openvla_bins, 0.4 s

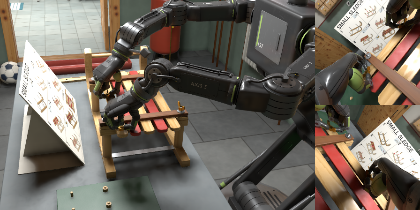R -163 -25 1176, -4 86 51, -79 28 -55, 3, tips 18 36 104, 18 63 108, 6 45 63, -10 42 56, -22 42 51. L -104 73 1004, -3 87 50, 100 7 -5, 3, tips 18 -33 107, 19 -58 108, 7 -44 63, -10 -41 57, -22 -42 51. Base. Camera 703, 4 -87 -49

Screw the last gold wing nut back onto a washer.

129 128 128 128 128 128 20 128 124 129 127 136 131 128 128 128 128 127 128 128 128 128 128 128 128 128 128 128 0 128 128 128 128 128 128 128 128 128 128 127 127 128 128 128 128 128 128
